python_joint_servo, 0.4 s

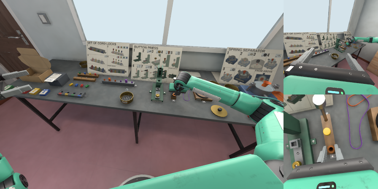R joints 59 57 -66 104 -129 80 65, 641 -364 45, 38 -14 -91, -34 -94 0, 26. L joints 28 32 27 103 103 -89 138, 568 394 329, 49 -87 -7, -87 -49 -7, 110. Torso joints 572. Camera 135 -15 587, 70 -13 -70, -19 -98 0
right.servo_j([1.022, 0.988, -1.154, 1.808, -2.251, 1.400, 1.135])
right.gripper.move(0.026)
left.servo_j([0.486, 0.564, 0.466, 1.805, 1.795, -1.560, 2.409])
left.gripper.move(0.110)
torso.move(0.572)

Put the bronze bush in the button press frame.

right.servo_j([1.037, 0.992, -1.145, 1.820, -2.237, 1.423, 1.132])
right.gripper.move(0.000)
